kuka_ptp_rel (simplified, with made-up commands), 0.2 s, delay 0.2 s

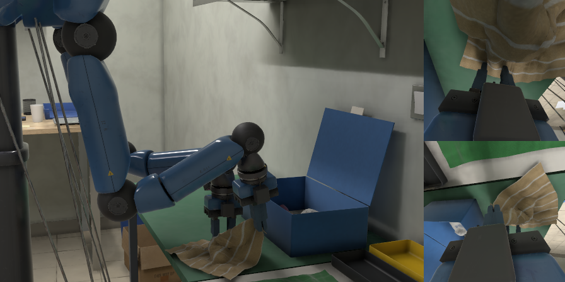R joints 13 3 119 10 -111 82, 462 -262 909, 21 12 -97, -98 1 -21, 2. L joints -42 18 82 0 -100 -50, 428 -94 814, 0 0 -100, -100 3 0, 32. Torso joints 687. Base. Camera -41 -1387 1334, 31 93 -18, 95 -32 0

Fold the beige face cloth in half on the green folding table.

R: GRIP(0.0)
L: PTP_REL {A1 0.29, A2 0.64, A3 0.37, A4 -0.02, A5 -1.07, A6 -2.05}
